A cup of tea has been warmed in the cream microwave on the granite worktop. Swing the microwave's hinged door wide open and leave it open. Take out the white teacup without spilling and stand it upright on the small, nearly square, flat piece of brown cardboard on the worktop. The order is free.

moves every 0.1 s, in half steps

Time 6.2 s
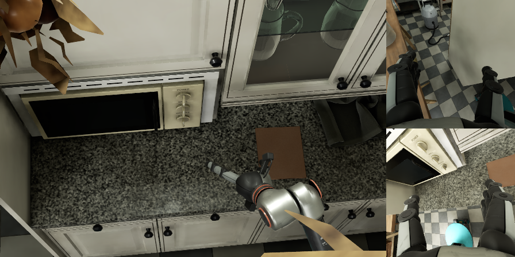C568 R536877376467568565591541503126t500425645i523574647m500574647r477574647e596890288 L304878380533562571591499459126t500576645i523426647m500426647r477426647e304900279

hold
R493506505502498498500t500506500i500494500m500494500r500494500
R479514513505494495500t500511500i500489500m500489500r500489500
R462524523509490493500t500511500i500489500m500489500r500489500
R446536535513488488500t500510499i500490499m500490499r500490499
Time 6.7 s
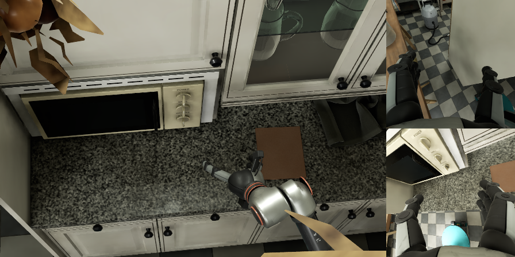C568 R532881379467567566592538508113t500434646i523564647m500564647r477564647e596890290 L304877380533562571591499459126t500576645i523426647m500426647r477426647e304900279

R434544540514484486500t500507499i500489499m500489499r500489499
R429548543516482484500t500506500i500489500m500489500r500489500e478520547
R429550545516482484500t500506500i500488500m500488500r500488500e464540551
R427550545516482484500t500507500i500487500m500487500r500487500
R427548545516482486500t500508500i500488500m500488500r500488500
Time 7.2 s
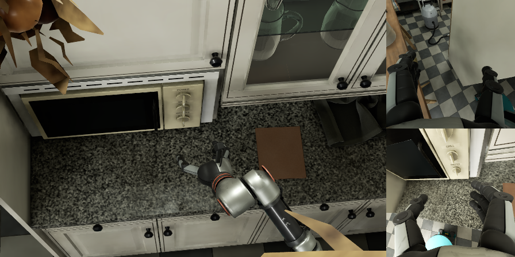C568 R511895393465562571594519530084t500444645i523545646m500545646r477545646e589896302 L304878380533562571591499459126t500576645i523426647m500426647r477426647e304900279

R427548543516482486500t500509500i500488500m500488500r500488500
R429550545516482484500t500509499i500488500m500488500r500488500
R431550547516484486500t500510499i500488500m500488500r500488500
R436550552513486488500t500510500i500488500m500488500r500488500
R444552555509490493500t500511500i500494500m500494500r500494500
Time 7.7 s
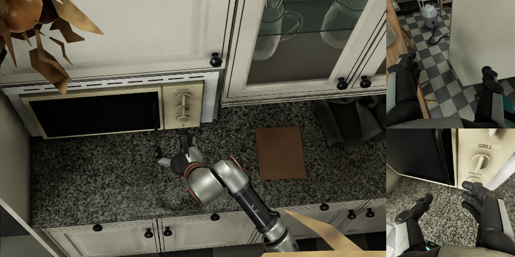C568 R494907404462557573590503544058t500455645i523530647m500530647r477530647e575907314 L304878380533562571591499459126t500576645i523426647m500426647r477426647e304900279

R458546552505494495500t500512500i500495500m500495500r500495500
R473534540t500512500i500496500m500496500r500496500
R485518524502500500500t500512500
R495508509t500502500i500499500m500499500r500499500
R498502500t500508498i500495499m500495499r500495499
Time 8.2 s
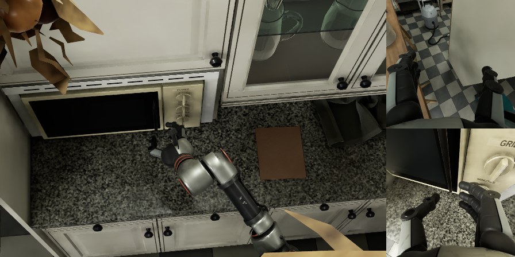C568 R487915414462556574589500546038t500469645i523524647m500524647r477524647e568911318 L304878380533562571591499459126t500576645i523426647m500426647r477426647e304900279

Rt500503500i500499500m500499500r500499500
Rt500505500
Rt500504500i500500501m500500501r500500501
R495508509t500504500i500496500m500496500r500496500e488510503
R490518519t500504500i500495500m500495500r500495500
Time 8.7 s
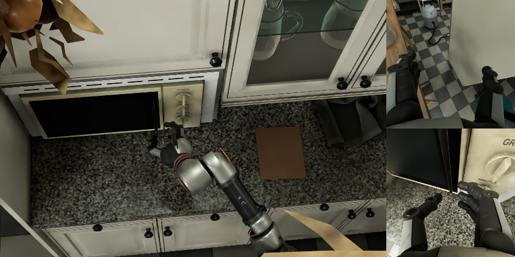C568 R486915414461556574589500546031t500474645i523522647m500522647r477522647e567912319 L304878380533562571591499459126t500576645i523426647m500426647r477426647e304900279

R486524530t500504501i500494500m500494500r500494500
R482526534t500504500i500495500m500495500r500495500
R482524532t500504500i500495500m500495500r500495500
R485522528t500505500i500495500m500495500r500495500
R491516521t500505500i500495500m500495500r500495500
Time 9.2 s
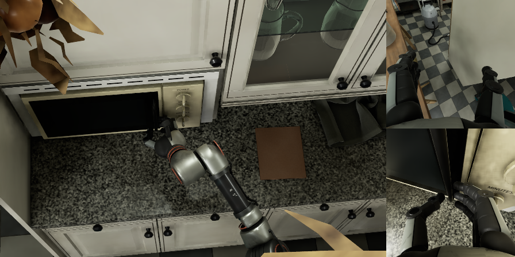C568 R482923423461556573589500546017t500480645i523514647m500514647r477514647e560914323 L304878380533562571591499459126t500576645i523426647m500426647r477426647e304900279

R494510513t500505500i500495500m500495500r500495500
R497504506t500505500i500495500m500495500r500495500
Rt500505500i500495500m500495500r500495500
Rt500505500i500496500m500495500r500495500
Rt500505500i500496500m500499500r500495500
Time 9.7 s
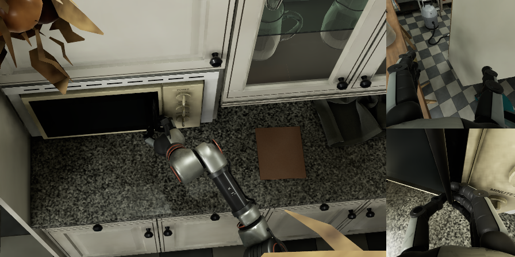C568 R481923425462556574589500546005t500486645i523507646m500509647r477508647e559915323 L304878380533562571591499459126t500576645i523426647m500426647r477426647e304900279

Rt500504499i500499500m500497499r500497499
Rt500514493i500494497m500491496r500492496
Rt500523487i500489494m500485493r500486493
Rt500527484i500488493m500484492r500484492
Ri500490495m500484492r500483492
Ri500495498
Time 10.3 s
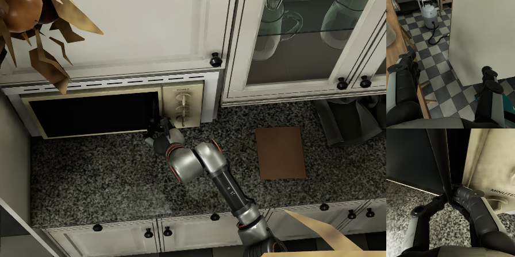C568 R481923425462556574589500546001t500489644i523496641m500507647r477507646e559915324 L304878380533562571591499459126t500576645i523426647m500426647r477426647e304900279

Ri500498499m500484492
R501500492i500499500
R502500482
R502500469
R501500456i500496498m500482491
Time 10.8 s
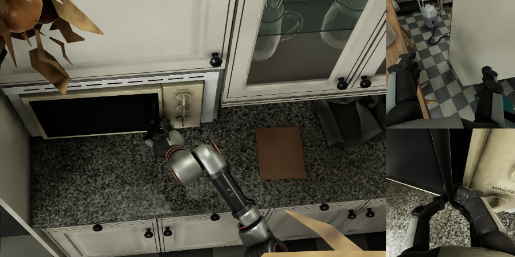C568 R481923423462556574589499546001t500489644i523496642m500508647r477508647e560915323 L304878381533562571591499459126t500576645i523426647m500426647r477426647e304900279

R499500430m500483492r500484492
R496500420
R491500414e518518451
R485500407t500522488i500499500m500488495r500487495
R478500402t500510496m500495498r500495499
